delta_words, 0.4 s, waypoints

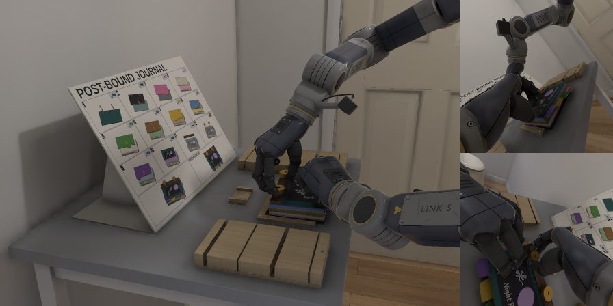R 87 360 785, 1 100 0, -88 1 -47, 16, tips 19 31 124, 25 61 125, 6 63 125, -10 42 56, -22 42 51. L 155 359 754, -18 70 69, 19 72 -67, 11, tips 15 -34 123, 23 -61 125, 6 -60 125, -10 -40 66, -21 -39 60. Base. Camera 414, -1 34 94, 100 3 0

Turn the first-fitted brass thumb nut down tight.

R left 1 cw 14 close 16t500520493i496489496m499486494r499500500l500500500 L left 3 down 9 near 2 tipnear 1 open 24t497524503i500500501m500500501r500500499l500500501
